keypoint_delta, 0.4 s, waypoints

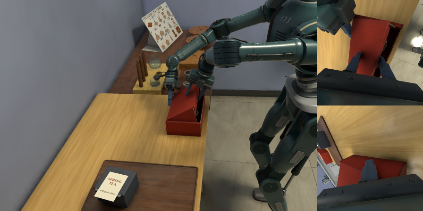R -25 819 1180, -14 76 -63, 14 65 75, 0. L 88 747 1126, -38 92 8, 90 39 -18, 49. Base. Camera 878, -6 57 82, 100 10 0

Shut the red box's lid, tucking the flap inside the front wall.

R500500500500498496501504503 L506516498533513496476492505
